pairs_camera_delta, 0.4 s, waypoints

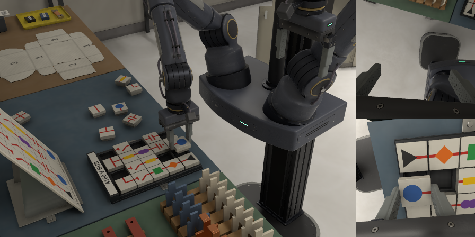R 6 70 1276, 4 82 57, -88 30 -36, 47. L 278 -129 961, 4 82 57, -60 -44 66, 110. Base. Camera 850, -4 -82 -57

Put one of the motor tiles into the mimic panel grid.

R: position x=+1 y=+22 z=+16 rotation rx=-0.3 ry=+0.6 rz=+0.6 grip=+15 | L: position x=+0 y=+0 z=+0 rotation rx=-0.1 ry=+0.0 rz=+0.0 | base forward=+0 left=+0 turn_left=+0.0
